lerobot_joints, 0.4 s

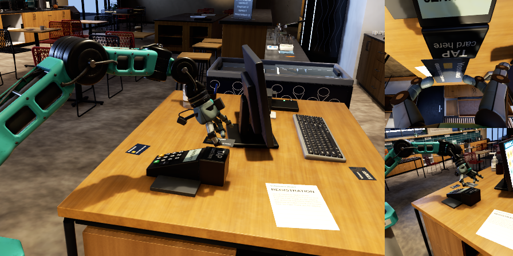R joints 32 50 58 42 47 -68, 496 -480 128, -3 -52 -85, 100 -4 -1, 47, tips 0 -33 108, 19 84 111, 0 29 109, -19 87 107. Camera -429 -573 517, 92 18 -36, 20 -98 2
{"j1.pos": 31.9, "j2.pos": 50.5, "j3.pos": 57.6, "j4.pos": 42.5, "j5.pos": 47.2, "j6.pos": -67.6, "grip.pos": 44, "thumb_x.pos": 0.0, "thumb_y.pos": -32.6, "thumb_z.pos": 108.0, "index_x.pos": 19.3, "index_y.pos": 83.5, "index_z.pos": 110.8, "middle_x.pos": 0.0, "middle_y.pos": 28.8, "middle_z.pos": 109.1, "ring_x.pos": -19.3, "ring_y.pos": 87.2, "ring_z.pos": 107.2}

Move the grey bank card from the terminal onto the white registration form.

{"j1.pos": 42.4, "j2.pos": 54.0, "j3.pos": 49.2, "j4.pos": 33.7, "j5.pos": 49.2, "j6.pos": -74.0, "grip.pos": 30, "thumb_x.pos": 0.0, "thumb_y.pos": -21.6, "thumb_z.pos": 105.2, "index_x.pos": 19.3, "index_y.pos": 87.0, "index_z.pos": 107.2, "middle_x.pos": 0.0, "middle_y.pos": 11.4, "middle_z.pos": 102.7, "ring_x.pos": -19.3, "ring_y.pos": 87.3, "ring_z.pos": 107.1}
